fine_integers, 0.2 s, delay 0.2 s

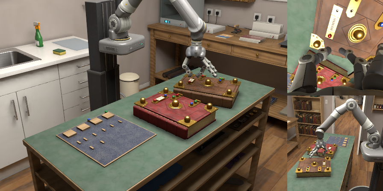R 599 -9 1010, 0 0 -100, 92 39 0, 23, tips 0 -24 176, 30 125 157, 0 22 178, -30 120 161. Base. Camera 1200 -1557 1616, -48 77 -42, 85 52 0
59852,-883,100958,-17352,-26188,-81,2278,0,-2417,17590,3034,12456,15690,0,2191,17807,-3034,12027,16092,0,0,0

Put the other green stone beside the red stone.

54184,-9588,100244,-15441,-27353,-8,2308,0,-2387,17592,3034,12465,15680,0,2169,17848,-3034,12302,15813,-1,0,-1
